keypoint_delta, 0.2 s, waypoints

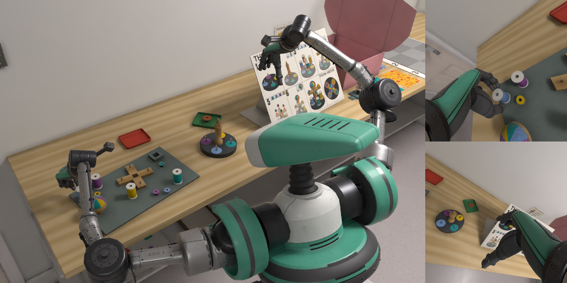R 193 637 1211, 0 100 0, -42 0 91, 96, tips 15 -12 123, 21 106 124, 4 106 125, -13 107 122, -28 104 102. L -438 906 936, 0 100 0, 75 0 -66, 38, tips 15 -20 124, 24 -73 126, 6 -74 125, -10 -40 66, -21 -39 60. Base. Camera 960, 0 61 80, 100 1 0

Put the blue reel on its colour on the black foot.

R500500500 L501500499496499503503499498t500500500i500499500m500501500r500500499l500500500 B500500500
